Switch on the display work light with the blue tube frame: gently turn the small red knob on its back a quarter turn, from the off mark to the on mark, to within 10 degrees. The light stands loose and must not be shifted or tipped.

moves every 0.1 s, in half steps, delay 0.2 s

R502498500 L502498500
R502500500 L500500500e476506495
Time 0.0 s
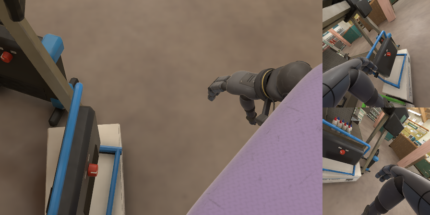C559 R544733393500600501425499566083t517489604i526592607m507592607e627720358 L495741318501600500576499434083t517511604i526408607m507408607e536720234

R500508498e494510493 L500506500e442512486
R500516498e491520488 L500516498e442518486
R500522500e492526489 L500522498e470524494
R502524500500500500500e492528491 L502524500e492526500
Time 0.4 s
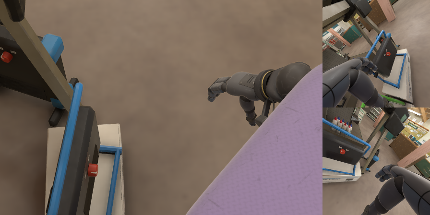C559 R544735393500600500424500566083t517489604i526592607m507592607e627721358 L495742318501600500576499434083t517511604i526408607m507408607e530721233

R500524500e489530486 L502524500e498526500
R500526500e489528486 L502524498e498524500
R500526498498500498500e492522493 L500518498e498520500
R500520498e494514499 L500512500e500514502
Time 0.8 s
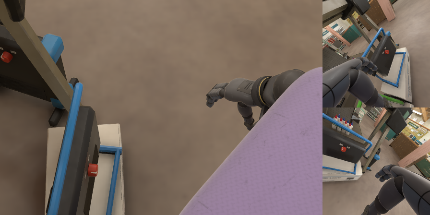C559 R544741393500600500424500566083t517489604i526592607m507592607e625727354 L495748318501600500576499435083t517511604i526408607m507408607e526726232

L502504500e500506502
R502500500
hold
hold
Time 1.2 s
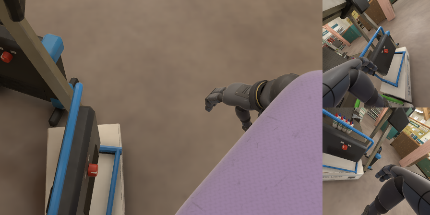C559 R543744393501600499424501566083t517489604i526592607m507592607e625731353 L495751318501600500576499435083t517511604i526408607m507408607e527729231

R489510494495508503500t500503501i500497500m500497500e495502505
R477520488488516511500t500511501i500488500m500488500e495502507
R469526486483522516500t500511501i500488500m500488500e498502509
R462530485479524519500t500513500i500489500m500489500e496502511
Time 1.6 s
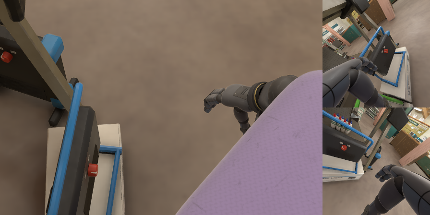C559 R542746392499600496427502568083t517491605i526590607m507590607e625730354 L495751318501600500576499435083t517511604i526408607m507408607e527729231

R460532484479526519500t500503500i500498500m500499500e491502504
R460532484479526519500t500515500i500489499m500494500e487504497
R459532482479526519500t500504500i500495500e488504500
R459532482479526519500e489502508
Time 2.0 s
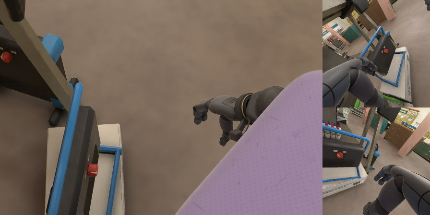C559 R533753389484597483441504580061t517503606i526579607m507579607e624731355 L495751318501600500576499434083t517511604i526408607m507408607e527729231

R460530484479526519500i500499500m500499500e490502510
R460530484479526519500e488504511
R460532484477526519500e486506509
R460530484477526519500e484506510
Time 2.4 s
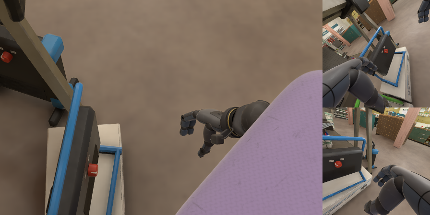C559 R524760385466590473456510589051t517508606i526574607m507574607e622731356 L495751318501600500576499435083t517511604i526408607m507408607e527729231

R458528484479526519500e479504508
R458530484479526519500e477504505
R456530485479526519500e472506504
R456528485479526519500e470508504
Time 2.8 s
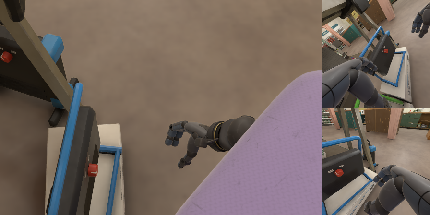C559 R514767382448579468472520594051t517507606i526574607m507574607e618732357 L495751318501600500576499435083t517511604i526408607m507408607e527729231

R454526487479526519500e468506503
R454526485479526519500e465506499
R454526485479526519500e461506498
R454524487479526519500e458504496
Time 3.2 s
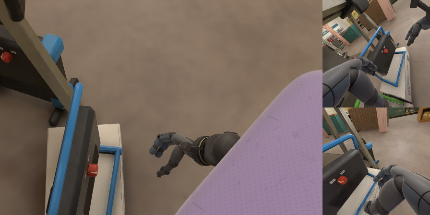C559 R503774379431565468487533594051t517507606i526574607m507574607e612734358 L495751318501600500576499435083t517511604i526408607m507408607e527729231

R453522489477526519500e454502493
R449520490477526519500e449502480
R447518493479526519500e443502471
R450514494479526519500e442498477
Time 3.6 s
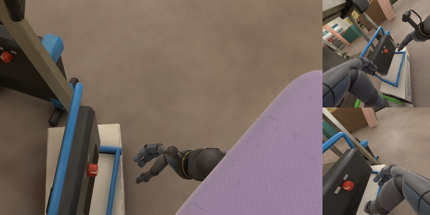C559 R492779376417550473499547588051t517507606i526574607m507574607e603735357 L495751318501600500576499435083t517511604i526408607m507408607e527729231

R454508497481522516500e449496488
R463504500484518513500e456494495
R478500501491512508500e473496499
hold
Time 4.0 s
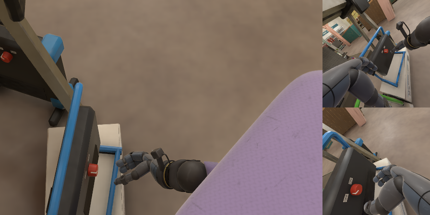C559 R481782376408535482507560580051t517507606i526574607m507574607e592734352 L495751318501600500576499435083t517511604i526408607m507408607e527729231

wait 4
R502496500
hold
R502496500
hold
